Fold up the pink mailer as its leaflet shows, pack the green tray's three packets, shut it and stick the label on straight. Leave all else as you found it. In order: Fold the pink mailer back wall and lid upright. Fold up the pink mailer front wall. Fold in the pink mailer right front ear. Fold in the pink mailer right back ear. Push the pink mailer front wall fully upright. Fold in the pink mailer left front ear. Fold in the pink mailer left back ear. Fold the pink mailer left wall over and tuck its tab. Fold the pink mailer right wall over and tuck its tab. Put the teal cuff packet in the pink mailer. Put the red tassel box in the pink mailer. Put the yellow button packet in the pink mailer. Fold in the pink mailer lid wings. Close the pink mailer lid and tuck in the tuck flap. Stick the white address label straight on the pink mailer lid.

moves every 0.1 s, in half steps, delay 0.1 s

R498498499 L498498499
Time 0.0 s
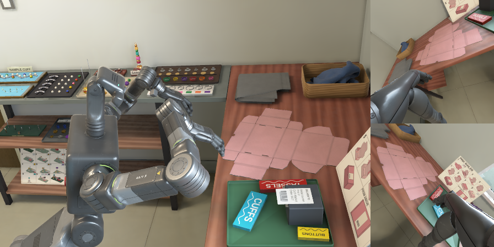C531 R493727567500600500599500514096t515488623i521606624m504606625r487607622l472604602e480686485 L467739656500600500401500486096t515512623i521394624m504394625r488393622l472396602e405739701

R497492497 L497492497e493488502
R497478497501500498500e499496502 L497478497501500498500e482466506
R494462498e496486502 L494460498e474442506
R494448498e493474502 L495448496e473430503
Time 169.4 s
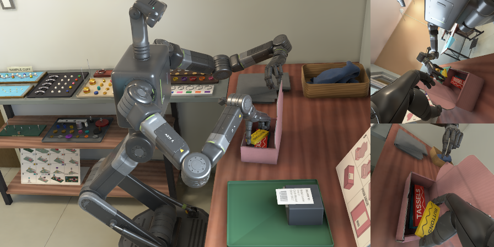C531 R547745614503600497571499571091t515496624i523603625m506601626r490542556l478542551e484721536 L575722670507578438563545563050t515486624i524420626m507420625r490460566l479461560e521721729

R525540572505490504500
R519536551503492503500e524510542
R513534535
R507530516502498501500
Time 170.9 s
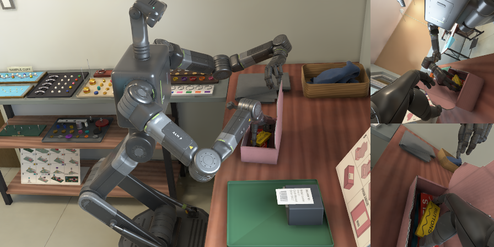C531 R553758629500600500565500576091t515496624i523603625m506602626r490542556l478542551e492728550 L575722670507578438563545563050t515486624i524420626m507420625r490460566l479461560e521721729

hold
hold
Rt499509502i500497501m501497500r500501500
hold
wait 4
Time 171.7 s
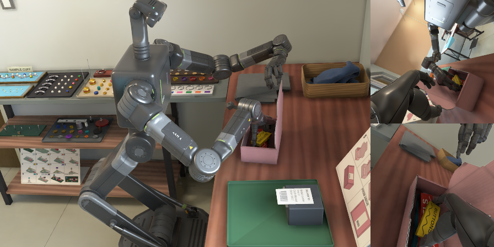C531 R553758629500600500565500576092t514496625i524603625m507602625r490543556l478542551e492728550 L575722670507578438563545563050t515486624i524420626m507420625r490460566l479461560e521721729

Rt501509501m499496500
R498498499
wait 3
Rt501504501i500498501m500498501
Rt500499500i500501500m500501500
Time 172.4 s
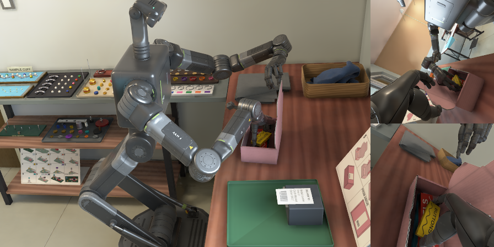C531 R553758629500600500565500576092t514496625i524603625m506602625r490543556l478542551e492728550 L575722670507578438563545563050t515486624i524420626m507420625r490460566l479461560e521721729

R498496499
Rt500499500i500502499m500502499
Rt500499500i500501500m500502500
Rt500497500m500503500
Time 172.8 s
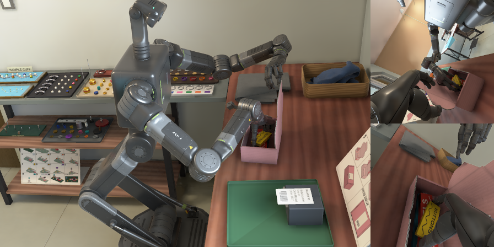C531 R553758629500600500565500576096t515494624i524605625m506604625r490543556l478542551e492728550 L575722670507578438563545563050t515486624i524420626m507420625r490460566l479461560e521721729

Rt500496499r500499501l500499501
Rt500496499r500500503l501497503
Rr500499504l501497504
Ri500501500r500497504l501499505
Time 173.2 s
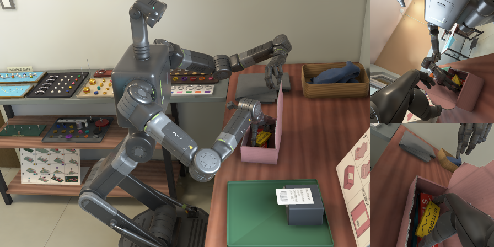C531 R553758629500600500565500576096t514489623i524605624m506606625r490543558l478540553e492728550 L575722670507578438563545563050t515486624i524420626m507420625r490460566l479461560e521721729

Rt501499500r500498505l500500503
Rr500500504l500499503
Rr500500504l501499502
Rr500500502l501500502
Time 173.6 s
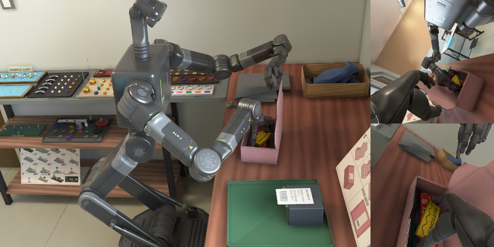C531 R553758629500600500565500576096t515488623i524605625m506606625r490541564l478539557e492728550 L575722670507578438563545563050t515486624i524420626m507420625r490460566l479461560e521721729

R498486499r500500502
R498468499r500500501
R498466499l500500501
R497480500
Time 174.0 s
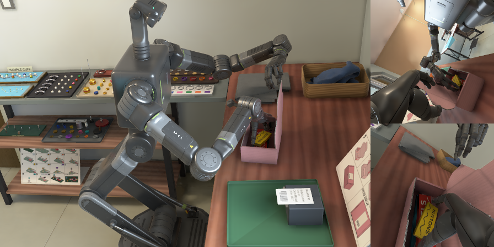C531 R553754629500600500565500576096t515488623i524605625m506606625r490540566l479539559e493727550 L575722670507578438563545563050t515486624i524420626m507420625r490460566l479461560e521721729

hold
hold
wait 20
R495494493501496496500t500501500i500499500m500499500
R483468464506478484500t500506501i500493501m500493500
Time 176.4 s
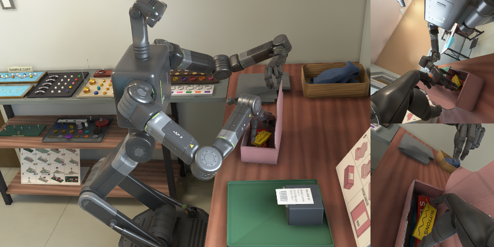C531 R553753629500600500565500576096t515488623i524605625m506606625r490540566l479539560e493726550 L575722670507578438563545563050t515486624i524420626m507420625r490460566l479461560e521721729

R469438431513458469500t500511501i500489500m500488500
R469422407517446462500t499515501m500487500
R475426400517446465500t499512500i500496498m500488500
R489430396517448467500t500511500i500494499m500488500
